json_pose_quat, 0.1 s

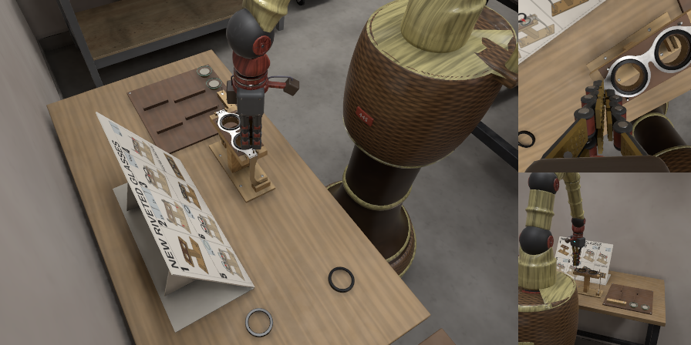R 543 -33 184, 0 0 -100, -55 -83 0, 1. Base. Camera 860 465 858, -34 -49 -80, -83 56 1
{"arm": {"position": [0.543, -0.033, 0.184], "rotation": [0.001, 0.957, -0.290, 0.002], "gripper": 0.001}, "base": [0.000, 0.000, 0.000]}

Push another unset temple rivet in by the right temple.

{"arm": {"position": [0.543, -0.034, 0.179], "gripper": 0.000}}
